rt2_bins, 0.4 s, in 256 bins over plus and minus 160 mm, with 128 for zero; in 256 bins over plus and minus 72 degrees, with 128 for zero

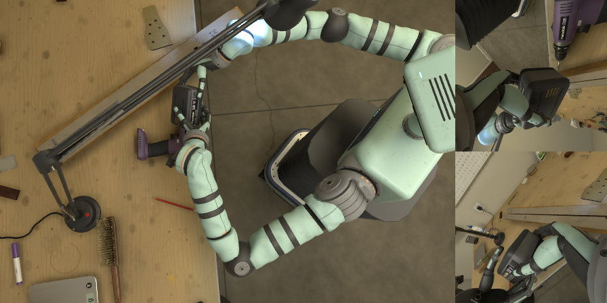R 544 266 1148, -31 92 -24, 82 13 -56, 72, tips 12 0 105, 18 85 105, 3 83 106. L 519 303 1138, 92 -33 -19, 37 61 70, 74, tips 13 3 105, 17 -86 105, 3 -81 105. Camera 271 436 1999, 10 -13 -99, -77 -64 1

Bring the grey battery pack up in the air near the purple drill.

0 109 90 147 119 159 122 76 128 128 128 128 128 128 128 128 128 95 142 122 121 131 136 25 127 128 128 128 130 129 128 128 128
